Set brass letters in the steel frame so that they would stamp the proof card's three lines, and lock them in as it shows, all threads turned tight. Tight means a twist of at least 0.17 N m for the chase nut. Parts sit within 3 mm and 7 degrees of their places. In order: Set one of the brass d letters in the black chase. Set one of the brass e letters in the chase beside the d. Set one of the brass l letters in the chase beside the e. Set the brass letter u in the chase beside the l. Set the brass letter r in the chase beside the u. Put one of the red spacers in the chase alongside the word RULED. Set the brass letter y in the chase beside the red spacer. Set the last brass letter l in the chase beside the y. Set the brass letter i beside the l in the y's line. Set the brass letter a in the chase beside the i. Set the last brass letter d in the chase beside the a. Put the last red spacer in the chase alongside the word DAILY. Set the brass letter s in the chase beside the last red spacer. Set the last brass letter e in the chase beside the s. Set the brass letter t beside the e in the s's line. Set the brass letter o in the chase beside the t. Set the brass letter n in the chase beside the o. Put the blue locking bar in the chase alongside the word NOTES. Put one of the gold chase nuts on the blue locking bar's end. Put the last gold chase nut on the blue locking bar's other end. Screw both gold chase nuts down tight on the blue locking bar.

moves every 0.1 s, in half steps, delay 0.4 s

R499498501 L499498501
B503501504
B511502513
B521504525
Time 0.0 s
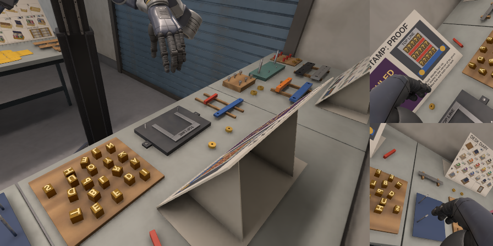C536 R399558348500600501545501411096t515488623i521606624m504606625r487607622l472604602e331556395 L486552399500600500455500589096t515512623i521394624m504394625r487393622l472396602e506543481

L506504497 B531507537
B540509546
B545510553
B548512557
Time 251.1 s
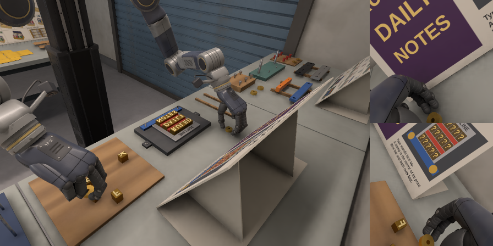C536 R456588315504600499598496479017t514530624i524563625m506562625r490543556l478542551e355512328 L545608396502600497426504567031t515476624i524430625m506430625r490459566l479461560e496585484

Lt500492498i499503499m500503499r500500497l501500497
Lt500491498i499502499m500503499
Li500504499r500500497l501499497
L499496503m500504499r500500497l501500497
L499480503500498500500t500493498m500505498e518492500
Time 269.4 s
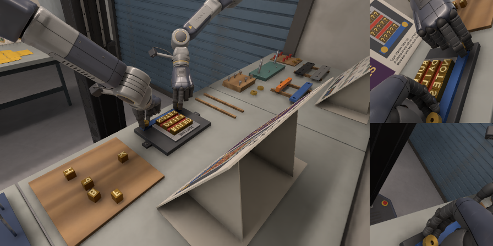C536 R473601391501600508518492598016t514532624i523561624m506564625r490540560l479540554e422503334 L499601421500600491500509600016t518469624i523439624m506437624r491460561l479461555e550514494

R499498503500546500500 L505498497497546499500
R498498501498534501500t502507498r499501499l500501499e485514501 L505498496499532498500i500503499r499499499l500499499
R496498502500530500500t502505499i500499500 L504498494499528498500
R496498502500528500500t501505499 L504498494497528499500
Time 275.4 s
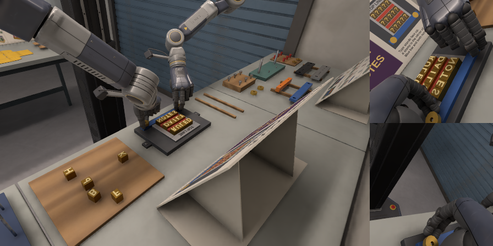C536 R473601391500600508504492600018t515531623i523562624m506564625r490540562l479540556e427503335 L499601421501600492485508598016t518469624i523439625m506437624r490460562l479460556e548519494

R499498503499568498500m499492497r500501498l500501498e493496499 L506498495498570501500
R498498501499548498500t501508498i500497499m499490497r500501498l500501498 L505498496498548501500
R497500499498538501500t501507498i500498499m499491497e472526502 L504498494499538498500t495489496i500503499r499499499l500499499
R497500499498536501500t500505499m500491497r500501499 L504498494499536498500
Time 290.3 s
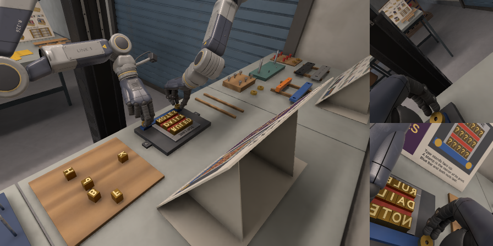C536 R472599391505600494560492420018t516531624i524563625m507565626r490543556l478542551e398551361 L500599420494600506574509433019t516469624i524436625m507434625r490457556l478458551e544503450

R496498500502394499500r500497504 L495500504498396501500r500503504l501501503
R496498500502396499500i500501500r500498504l501499503 L497498504498398501500r500502504l500500502
R497498499502410499500m499499499 L497498504498414501500l501502503
R499498498502426499500l500500502 L496498502500430500500l501502503
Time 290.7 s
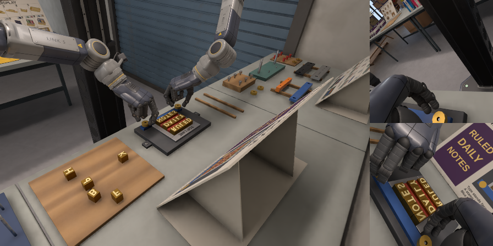C536 R473599391508600498598492483029t516525624i524568625m507570626r490542558l478540552e399520337 L500599420492600501600508504028t516474624i524431625m507430625r490458558l478459552e552503473

R499500498502436499500r500501501l500500502 L496498500500440500500r500499502
R499500498500440500500r500501501 L496498500497442499500l500500502e499500494
R497500499500440500500r500501501e540494505 L496500502499440498500e498528519
R500498500500440500500 L498502505501440497500
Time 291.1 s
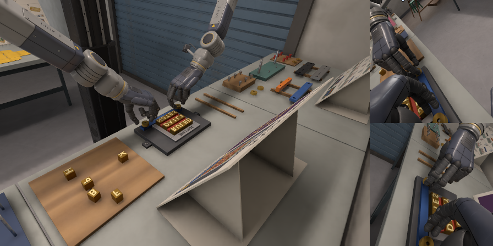C536 R472598391507600504584492554030t515525624i524569625m507570626r490539564l479539557e410497332 L500599420493600494571509569030t515475624i524431626m507431625r490461564l478461556e553498488

R499500503500436500500r500500501 L498500505500438500500l500499501
R501500502500420500500e560518514 L499500503500422500500
R500500500500406500500e560540518 L498500501499406498500
R501500497500400500500 L496500500501398497500
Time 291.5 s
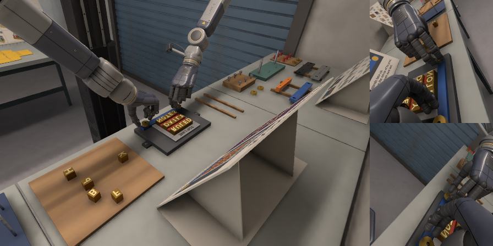C536 R473599391504600507550492586030t515525624i524569625m506569625r490540565l479539559e418493332 L499598420496600492533509594030t515475624i524431626m507431625r490460566l479462559e553498488

R499500498501396502500e586532537 L496498497501396497500
R501500502501396502500 L496500497499396498500
R501500502498402501500 L497502499499402498500
R499508503498430501500 L496510502502430499500
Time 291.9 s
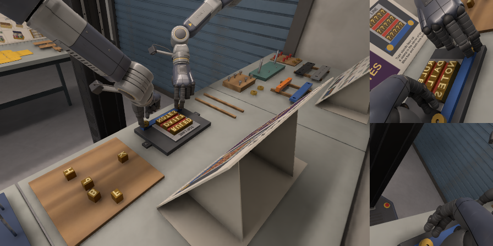C536 R473598391500600508494492599030t515525624i524569625m506569625r490540566l479539559e430497335 L499599420501600491476509597030t515475624i524431626m507431625r490460566l478461560e549516494

R498518501500462500500 L496518502501460497500
R498514501500484500500 L499514498501482497500
R498504501 L499504498
hold
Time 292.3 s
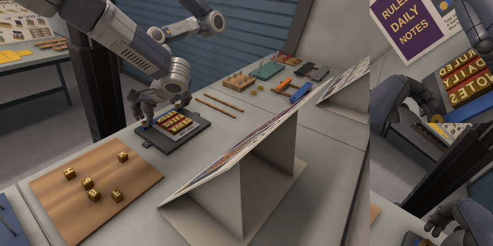C536 R473599391494600506427492567030t515525624i524569625m506569625r490540566l479539559e449501344 L499599420506600494416508553030t515475624i524431626m507431625r490460566l478461560e528548494

hold
R498500501500504500500t500504500i500496500m500497500 L498500501500504500500t500496500i500505500m500505500
R498500501500510500500t500512500i500489500m500489500 L498500501498510501500t500489500i500512500m500512500
R498500501500526500500i500488500m500489500 L500498500497524499500t500489500
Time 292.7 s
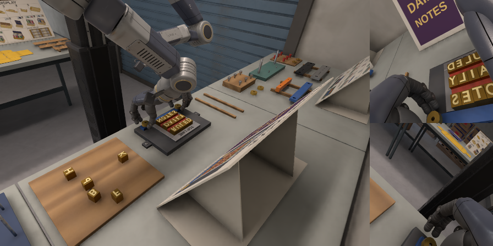C536 R473601391493600504416491553030t515525624i524569625m506569625r490540566l479539559e454502348 L499601420508600497407508537030t515475624i524431626m507431625r490460566l478461560e520554492

R497500504500544500500t500502499i500502500m500502500 L500498500499542498500t500498499i499501499m500501499
R495500503500572500500t500506497i499504499m500502498r500501498l500501498 L500500500500572500500t500494497i499499498m499501497r500499498l500500498
R493500503500600500500t501510496i499503499m500499497r500500497l501500497 L501500502500600500500t501489496i499501498m499502497r500500497l501500497
R493500503500608500500r500500497l501500497 L502498504500608500500t500490497i499502499r500500497
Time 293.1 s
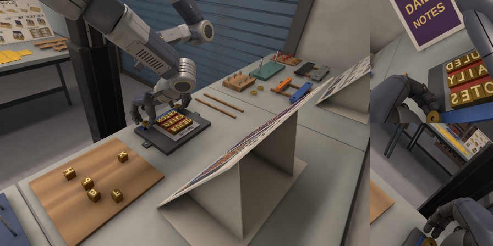C536 R473601391493600504418492556023t515527625i524565625m506565625r490540566l479539559e453502347 L499601420508600496409508540021t515471624i524436626m507435626r490460566l478461560e521553493

R495498504500606500500t501510497i500496499m500496499r500500497l501501497 L504498503500606500500t498489497i499503499m500504499r500500497l501499497e577354503
R495498504500606500500t501509498r500500497l501500497 L505498502500604500500r500500497
R495498504499606498500m500495499r500500497l500500498 L504496500498604501500r500500497l500500498
R496498506499604498500r500500497l500500498 L506496499498604501500t496491498r500500497l500500498
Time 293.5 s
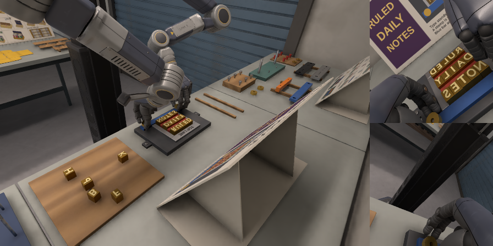C536 R473601391496600507457492590019t515530624i523564625m506565624r490540564l479539558e439503339 L499602420505600493441509580018t517471624i524438624m506437624r490459564l479461558e539535494

R497498504500602500500m500494498r500501497l500501498 L505498497498602501500l500500498
R500496504502590499500m500493498 L507498497500590500500r500499497l500499498
R499498503501568497500t502508498r500501498l500501499e484502499 L507498497500568500500
R498498501499548498500e477520502 L505498496500548500500t495491497i500503499l500499498
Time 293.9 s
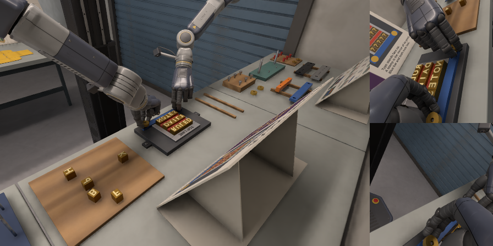C536 R473601391502600508534492594016t515532623i523561624m506565625r490540561l479539554e417501332 L499602421499600492515508599016t518469624i523439624m506438625r490460560l479460555e552506492

R498498501498538501500t501507498i500499500r499501499l500501499e470528503 L504498494497538499500t495492497i500504499r499499499
R498498501498538501500t500504499i500499500m499494498l500501499 L504498494497538499500
R498498501500538500500t500505499m499493498r500501499 L502498495497538499500
R498498501500550500500t500507498i499498499m499492497r500501499e459556515 L501498493499550498500r500498499l500499500
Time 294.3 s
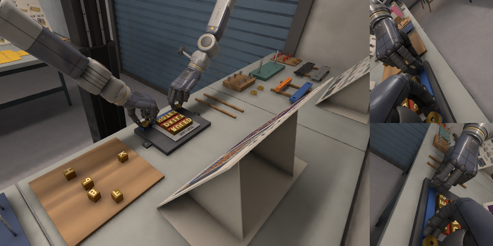C536 R473601391507600506584491554016t516532624i523561624m507565625r490541558l479540552e411499332 L499602421493600495572508569016t518469624i523438624m506437625r490459557l479459552e553497483

R500500500500578500500t500508498i499497500r500501499 L500498491500578500500e489516434
R500500500498602501500 L499498489498602501500e481530418
R500498500498610501500t500504499i500499500m500494498 L500498491498610501500e472536409
R501498497498612501500i500498499m500493497e495652611 L498498492499612498500e461526399
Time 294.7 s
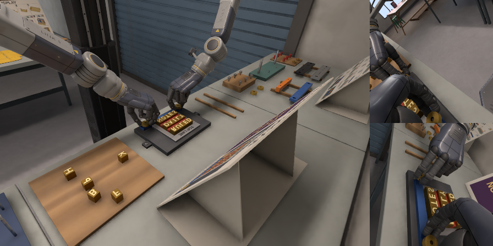C536 R473601392508600503596491528016t516533624i524562624m506566626r490542557l478542551e404506333 L500601421492600496589509545016t516468624i524438624m506436625r490458556l478459551e553497478

R500498496498614501500t500505499e528632620 L497500493499612498500
R498498496498600501500e540604612 L497498493500600500500e452518412
R496500500496558502500t499506498i500499500m500495498 L495498494500558500500e472516456
Rt498507498m500494498 Le490510487
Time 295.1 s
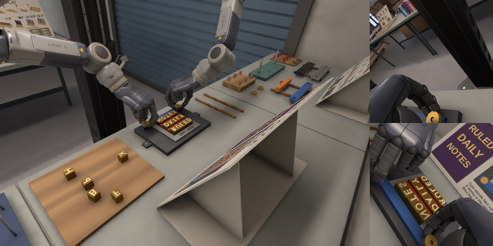C536 R473601392508600498591492460016t516533624i523562625m506566626r490543556l478542551e394533345 L500601421491600502597509478016t516469623i524438625m506436625r490457556l478458551e550501462

Rt498507498i499497499
Rt498507498i499496499m500492497
R495496498t499505499i499497499m500495498 L496496495t499496499i499503499m500504498
R495490498498492501500t500501500i500499500m500499500 L496490495500492500500t500499500i500501500m500501500
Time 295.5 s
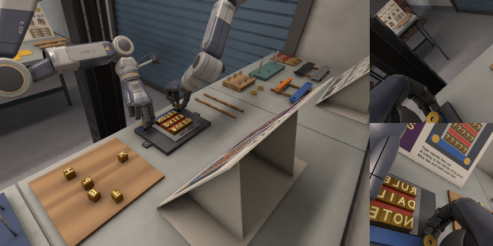C536 R473601392505600494547492412016t517532624i524562625m506565625r490543556l478542551e399555367 L501601421494600508563509423016t515468623i524438625m506435626r490457556l478458551e542505446

R495484498500476500500t500499500i500501500m500501500 L496484497498474501500t500501500i500499500m500499500
R495484498499440498500t500498500i500503500m500503500 L495486498497440499500t500502500i500498500m500498500
R496490500497410499500t500496500i500504500m500504500 L497492499499410498500t500504500i500496500m500497500
R496496502498396501500t499494500i500505500r500500503l500499503 L499496503500398500500t500505500i500495500m500496499r500502504l501502502
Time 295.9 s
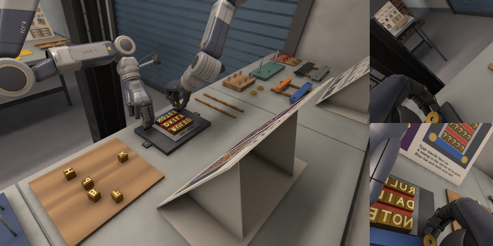C536 R473601392504600493546492411016t517533624i523562625m507565625r490543556l478542551e399555368 L501601420495600508562509422017t515468623i524438625m506435626r490457556l478458551e541505446

R496500502501394502500t499495500i500504500r500499504 L500498504499396503500t500504501m500498500l500501503
R494500501503394501500t499496500r500498507l501498506 L499498503498396501500t501503501i500497501m500499500r500502507l501502505
R494498501502394499500t499498500e539348442 L497498504498396501500r500500504l500501503
R494498501502394499500r500500503l500500503 L497498504498396501500r500500504
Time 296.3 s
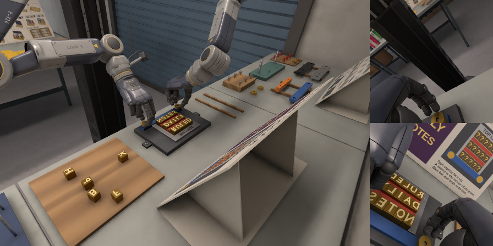C536 R473599391507600494576491436022t517530624i524565625m507568625r490543556l478542551e398542352 L500599420493600505588508453021t514470623i524436625m506433626r490457556l478458551e547504457

R495498498500400500500r500500502l500500502 L497500504498402501500t500501500r500500502l500500502
R496498495500416500500r500500502 L497498504498420501500r500500502
R496500497502434499500 L496498502500436500500r500500502
R498500496502442499500r500500501l500500501 L496498500500444500500l501500502
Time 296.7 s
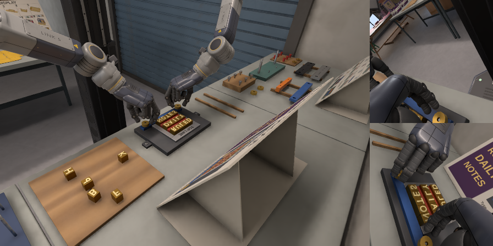C536 R473599391509600501599491509029t516525624i524569625m507569625r490541563l479539557e402510334 L500599420492600498595508529029t515475624i524431626m506430626r490459562l478460556e553502481

R498498496500440500500 L495498498497444499500r500501501e498504492
R499498498500438500500 L498500501499438498500e498532523
R500500500500436500500 L501502506501436497500l500501501
R499500503500430500500e556506511 L498500505501430497500
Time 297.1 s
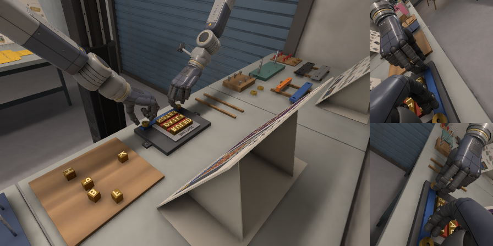C536 R473599391506600506575492565030t516525624i524569625m507569625r490541565l479539559e412495332 L500599421494600494560509579030t515476624i524431626m506430626r490459565l478460558e553496488

R501498502500414500500e558524515 L496500502500416500500e476600533
R500500500500402500500e565538520 L496500500500402500500
R499500498500398500500 L496498497499398498500
R500500500501396502500e587528538 L496498497499398498500
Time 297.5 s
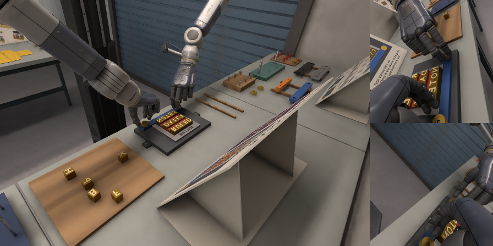C536 R473599391503600508538491592030t516525624i524569625m507569625r490541565l478539559e421493333 L500599420498600492519509598030t515476624i524431626m506430626r490460566l479461559e553501490

R500500500499396503500 L496500497499396498500
R500504500498408501500e581516550 L496504500501408497500
R499512503500440500500 L496514502501438497500
R497518504500470500500 L497518499501468497500
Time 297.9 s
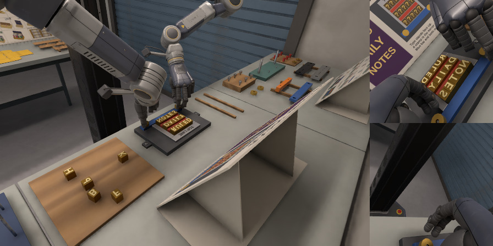C536 R473599391498600508469492595030t516525624i524569625m507569625r490541565l478539559e436498337 L499599420503600492452508588030t515476624i524431626m506430626r490460566l479461560e544528496

L499512498
hold
R498500501500500500500
hold
